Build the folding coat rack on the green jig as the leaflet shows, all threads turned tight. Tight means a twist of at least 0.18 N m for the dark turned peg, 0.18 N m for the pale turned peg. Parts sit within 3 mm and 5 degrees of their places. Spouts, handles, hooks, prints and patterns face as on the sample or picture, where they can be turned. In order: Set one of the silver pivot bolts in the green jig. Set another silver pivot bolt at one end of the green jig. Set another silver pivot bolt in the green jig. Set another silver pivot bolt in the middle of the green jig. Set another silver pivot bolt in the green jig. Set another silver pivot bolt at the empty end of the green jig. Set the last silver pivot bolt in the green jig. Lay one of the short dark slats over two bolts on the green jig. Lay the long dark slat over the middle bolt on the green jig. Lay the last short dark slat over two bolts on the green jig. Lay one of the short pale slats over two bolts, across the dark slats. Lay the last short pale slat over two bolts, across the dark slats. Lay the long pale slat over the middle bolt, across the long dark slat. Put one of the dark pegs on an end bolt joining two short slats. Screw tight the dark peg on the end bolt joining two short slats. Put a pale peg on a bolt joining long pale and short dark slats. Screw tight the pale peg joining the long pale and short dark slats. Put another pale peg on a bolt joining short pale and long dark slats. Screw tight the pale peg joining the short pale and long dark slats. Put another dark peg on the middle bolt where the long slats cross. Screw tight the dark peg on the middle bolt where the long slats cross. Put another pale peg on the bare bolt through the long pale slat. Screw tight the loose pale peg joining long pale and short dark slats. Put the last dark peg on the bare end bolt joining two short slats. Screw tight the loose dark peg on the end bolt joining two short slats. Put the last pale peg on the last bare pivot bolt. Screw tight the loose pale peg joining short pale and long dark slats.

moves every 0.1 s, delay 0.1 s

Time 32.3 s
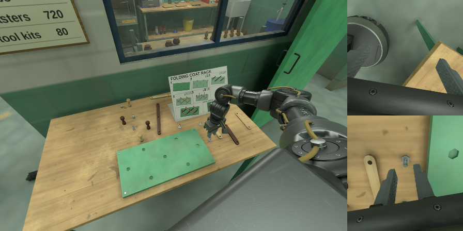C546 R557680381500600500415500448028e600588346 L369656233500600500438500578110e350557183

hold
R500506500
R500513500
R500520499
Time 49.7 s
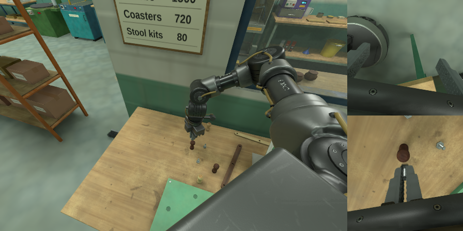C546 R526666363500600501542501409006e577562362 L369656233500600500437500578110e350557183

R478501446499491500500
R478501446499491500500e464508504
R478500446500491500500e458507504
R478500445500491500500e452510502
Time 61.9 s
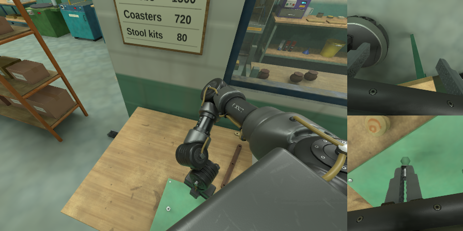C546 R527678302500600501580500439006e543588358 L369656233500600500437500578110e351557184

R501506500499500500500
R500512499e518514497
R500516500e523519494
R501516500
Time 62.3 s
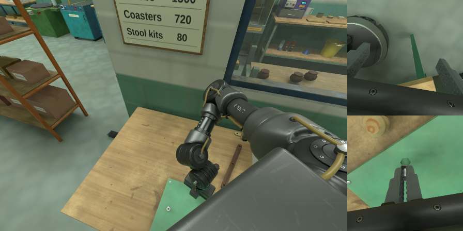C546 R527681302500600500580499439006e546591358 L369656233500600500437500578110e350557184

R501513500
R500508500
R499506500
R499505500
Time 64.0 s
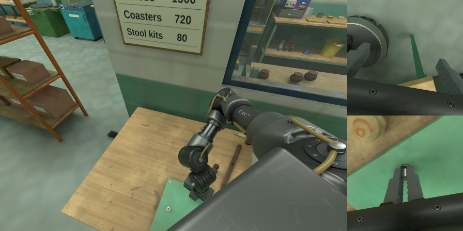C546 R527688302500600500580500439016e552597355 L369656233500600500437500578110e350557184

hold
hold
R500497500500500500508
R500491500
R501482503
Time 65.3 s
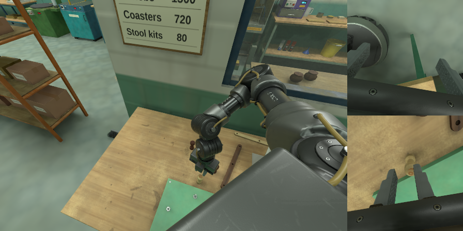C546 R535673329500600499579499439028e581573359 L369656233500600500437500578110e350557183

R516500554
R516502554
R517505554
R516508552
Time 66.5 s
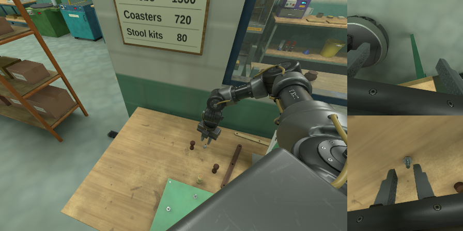C546 R547681370500600500580500439028e591571356 L369657233500600500437500578110e350557184

hold
hold
R501500499
hold
R500500499
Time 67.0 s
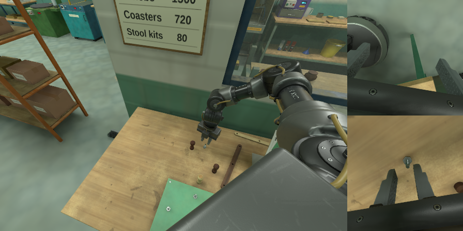C546 R547681370500600500580500439028e591571356 L369657233500600500437500578110e350557184

hold
hold
R501506498
R501513497
R501519497
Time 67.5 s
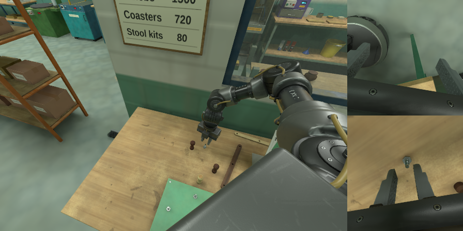C546 R547681370500600500580500439028e591571356 L369657233500600500437500578110e350557184

R500520499e493509501
R500518500
R500513501
R500507499501500500500
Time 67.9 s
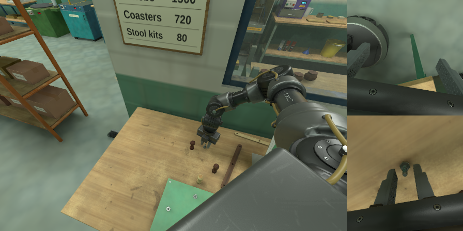C546 R548689369500600500580500439028e588575356 L369656233500600500437500578110e350557184

hold
hold
R500500501500500500472
R500500501
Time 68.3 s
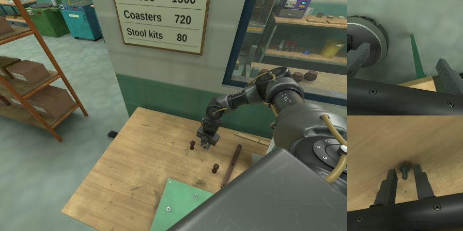C546 R548691369500600500580500439028e588576356 L369656233500600500437500578110e350557184

hold
hold
hold
hold
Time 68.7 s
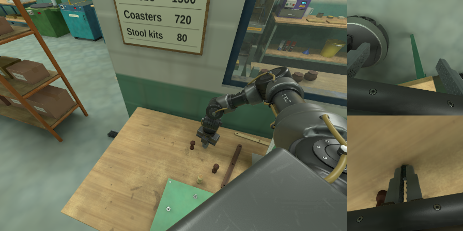C546 R548691369500600500580500439006e588576356 L369656233500600500437500578110e350557184

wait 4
R500499500
hold
hold
hold
R500492500500501500500
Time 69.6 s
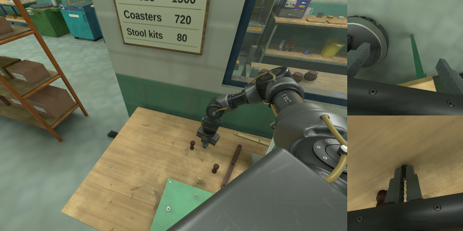C546 R548691369500600500580500439006e588576356 L369656233500600500437500578110e350557184

R499484499500502500500
R493474493500503500500
R485469485500504500500
R474471476500505500500
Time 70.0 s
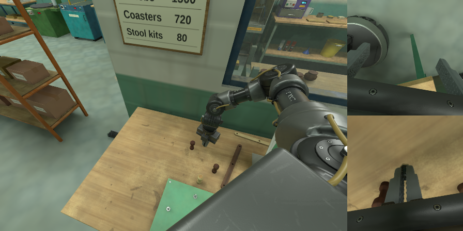C546 R546683367500600501578500437006e590573356 L369656233500600500437500578110e350557183

R465479468499506500500e480493509
R460488462499507500500
R459494462500507500500
R459498461500506500500
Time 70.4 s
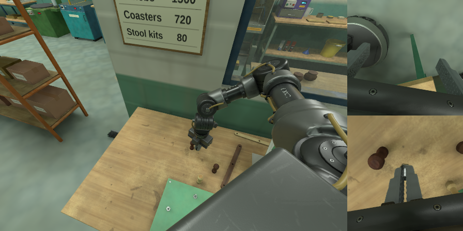C546 R532675354500600500571500430006e583570359 L369657233500600500437500578110e350557184

R459499461499506500500
R459500460499507500500e448511506
R459500460500507500500e444511503
R459500461500506500500e442511499
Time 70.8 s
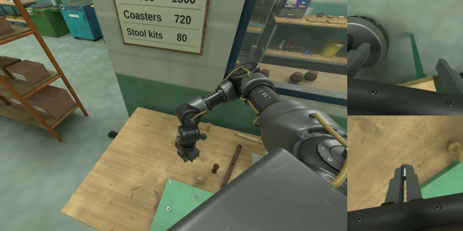C546 R514675338500600500565500424006e564575362 L369656233500600500438500578110e350557184

R459501461499506500500e442511495
R460501462500507500500
R460502462500507500500
R464504464500506500500
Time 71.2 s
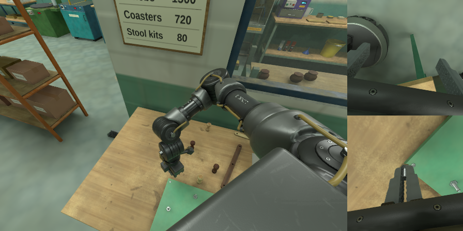C546 R496676320500600500557500418006e534581359 L369657233500600500437500578110e350557184

R469505469500505500500
R478507479500504500500
R487508487
R495505495500501501500
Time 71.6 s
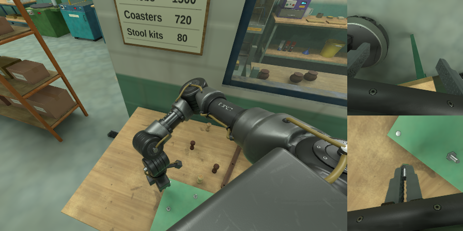C546 R486678311501600500552500414006e521586354 L369657233500600500438500578110e351557184

hold
hold
hold
hold
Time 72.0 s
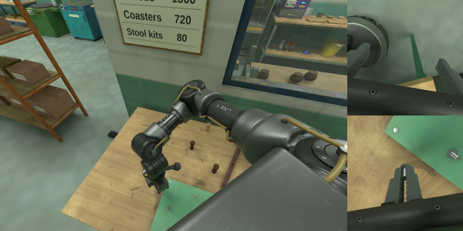C546 R485679310500600500552500414006e521587353 L369657233500600500437500578110e350557184

B498500497
R500500500 B493500486
B486500471
L502499500 B479501457
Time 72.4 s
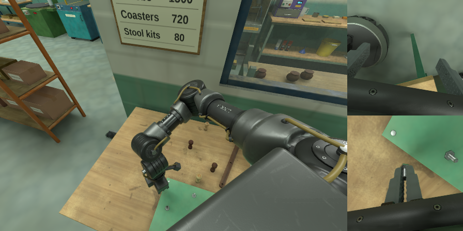C546 R486679310500600500552500414006e520587354 L369657233500600500437500578110e351557182

R503499499500501500500 L503498500 B473501445
B468502437
R502499500 L501499500 B464502430
B463502427
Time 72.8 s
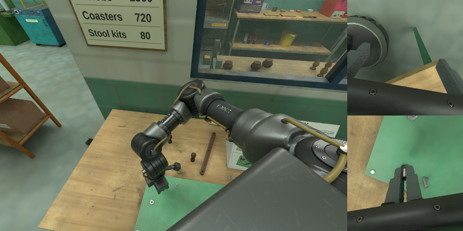C546 R485679310500600500551500414006e516587355 L369657233500600500437500578110e350557181

B463502427
B465502430
B468502437
B474502448
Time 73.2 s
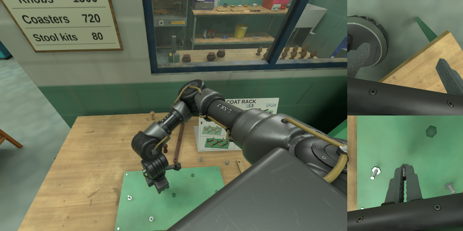C546 R486679311500600500551500414006e517587355 L369656233500600500437500578110e350557182

B480501460
R498501500 B487501474
L498501499 B494500489
R497500500
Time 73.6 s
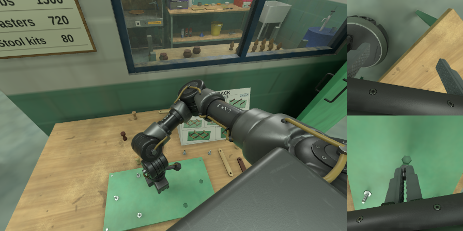C546 R485679310500600500551500414006e521587354 L369656233500600500437500578110e350557184

hold
hold
R501500500
hold
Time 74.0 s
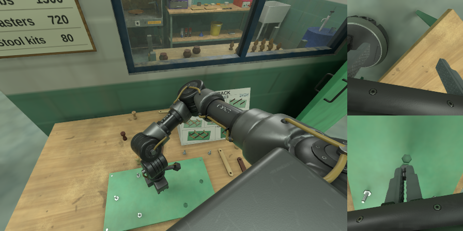C546 R485679310500600500551500414006e521587353 L369657233500600500437500578110e351557184

hold
hold
hold
R502500499
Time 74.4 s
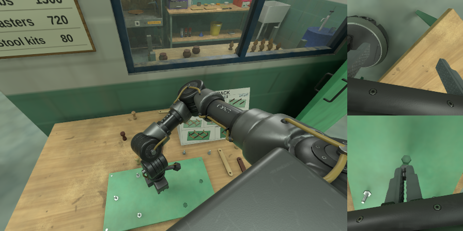C546 R485679310500600500551500414006e521587353 L369657233500600500437500578110e350557184

R504500499e498495501
R504500499
hold
hold
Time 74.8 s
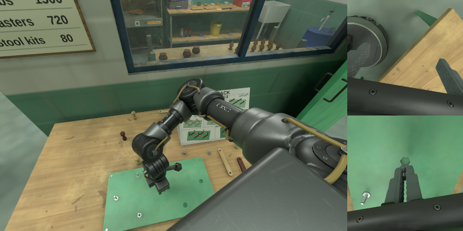C546 R486679310500600500551500414006e520585354 L369656233500600500437500578110e350557184

hold
R500506500
R500512500
R500516500
R500516500
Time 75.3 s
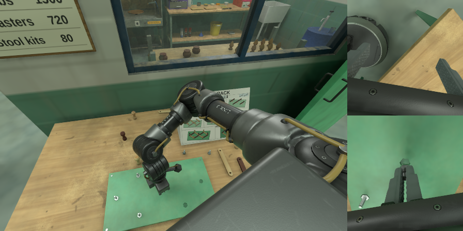C546 R486683310500600500551500414006e521588353 L369656233500600500437500578110e350557184

R501512500
R501509500
R500506500
R500505500
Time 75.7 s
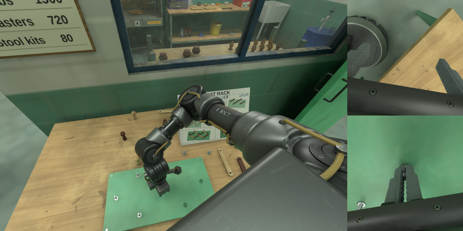C546 R486687310500600500551500414006e522591352 L369656233500600500437500578110e350557184

R501504500
hold
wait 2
R501500500500500500514
hold
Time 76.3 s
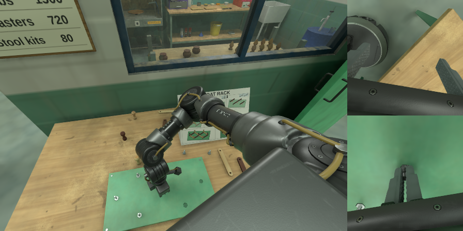C546 R486688310500600500551500414006e522592351 L369657233500600500437500578110e350557184

hold
hold
hold
hold
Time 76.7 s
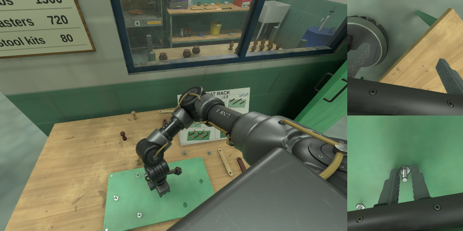C546 R487688310500600500551500414020e522592351 L369656233500600500437500578110e350557184

R499496500500500500508
R500489500
R502482504
R507476512500499500500
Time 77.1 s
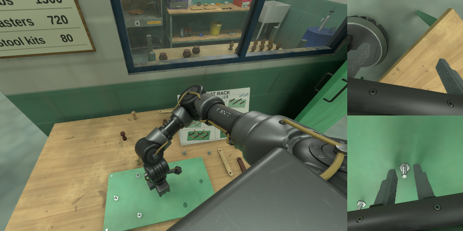C546 R487685310500600500551500414028e522591352 L369657233500600500437500578110e350557184

R514477523500498500500
R522483535500498500500e534476519
R527491542500498500500
R529495546500497500500
